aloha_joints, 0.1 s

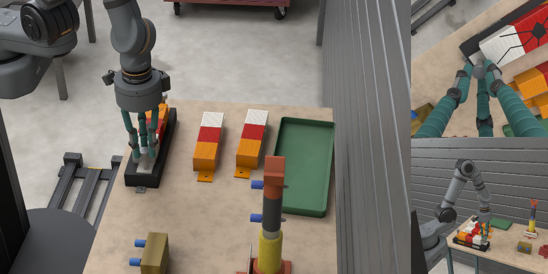R joints 11 20 23 134 -7 27 -50, 442 -169 98, 0 0 -100, -21 98 0, 24. Torso joints 727. Base. Camera 771 -1343 1084, -12 78 -62, 99 14 -2
[0.193, 0.354, 0.399, 2.343, -0.116, 0.463, -0.880, 0.19, 0.727, 0.000, 0.000, 0.000]

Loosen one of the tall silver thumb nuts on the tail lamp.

[0.271, 0.231, 0.392, 2.359, -0.114, 0.454, -1.304, 0.11, 0.727, 0.000, 0.000, 0.000]
